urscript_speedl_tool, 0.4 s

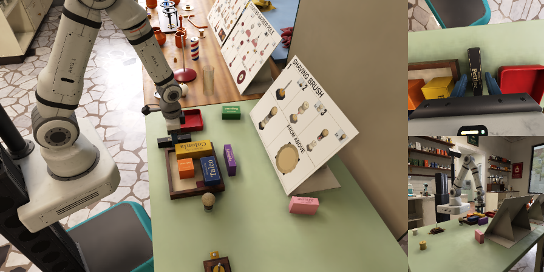R -119 770 759, -1 100 0, -19 0 98, 42. Base. Camera 1565, -1 71 71, 100 1 0

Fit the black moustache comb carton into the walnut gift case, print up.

speedl(in_tool([0.000, 0.001, 0.011, 0.00, 0.00, 0.00]), a=5)
rq_move(158)
set_base([0.000, 0.000, 0.000])
